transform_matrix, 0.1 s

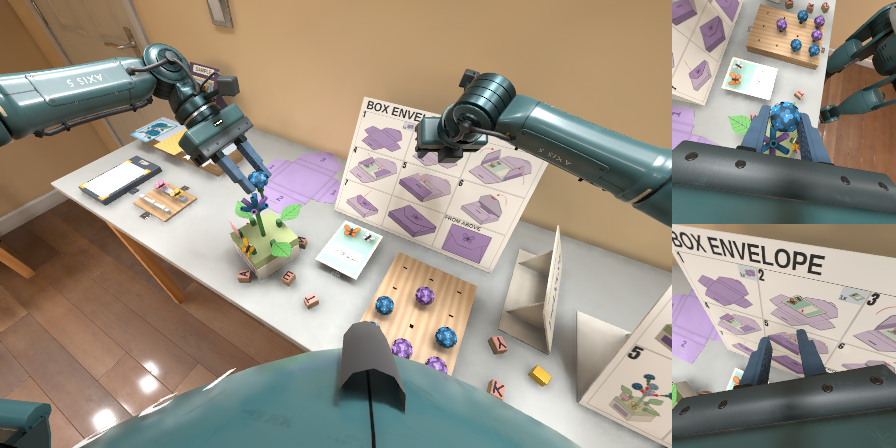R 636 -148 230, 63 5 -78, 8 -100 -1, 32. L 498 185 244, -25 -60 -76, -92 40 -1, 34. Base. Head 5 48. Camera 108 7 568, 67 6 -74, 9 -100 0
right matrix: 0.774 0.080 0.628 0.636 0.059 -0.997 0.054 -0.148 0.630 -0.005 -0.776 0.230; gripper: 0.032
left matrix: -0.311 -0.916 -0.254 0.498 -0.689 0.401 -0.603 0.185 0.654 -0.013 -0.756 0.244; gripper: 0.034
base: 0.000 0.000 0.000
head: 0.087 0.830

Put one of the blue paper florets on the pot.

left matrix: -0.311 -0.916 -0.254 0.510 -0.692 0.402 -0.600 0.208 0.652 -0.011 -0.758 0.245; gripper: 0.033
